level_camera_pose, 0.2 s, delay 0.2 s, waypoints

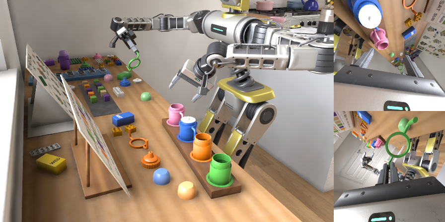R -149 328 1423, 52 49 -71, 28 68 67, 6. L 61 364 961, -42 75 52, -85 -52 6, 84. Base. Camera 543, 0 42 91, 100 -1 0
R463582606552549429528568567006 L515591490458575552415448506084 B500500500

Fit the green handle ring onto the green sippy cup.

R472576582562520424534580549000 L505589513448548571419447477084
